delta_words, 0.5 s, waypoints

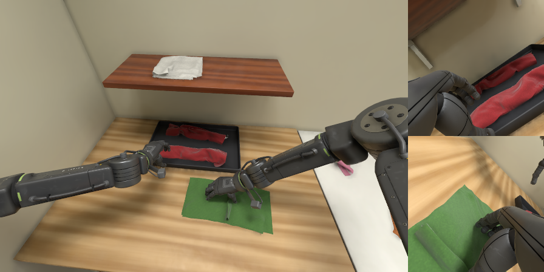R 62 609 288, -5 100 1, -99 -5 14, 81, tips 13 -12 103, 18 87 105, 3 86 105, -11 87 103, -23 85 87. L -138 499 395, 21 93 31, -10 34 -94, 46, tips 13 -10 104, 18 -69 105, 3 -69 105, -11 -69 102, -23 -71 92. Base. Head 6 45. Camera 1471, 0 70 71, 100 0 0

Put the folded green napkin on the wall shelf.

R right 3 down 2 tipaway 0 close 1t500502500i500501500m500502500r500501500l500502500 L right 0 open 1t500500500i500500500m500500500r500500500 B500500500 E500501
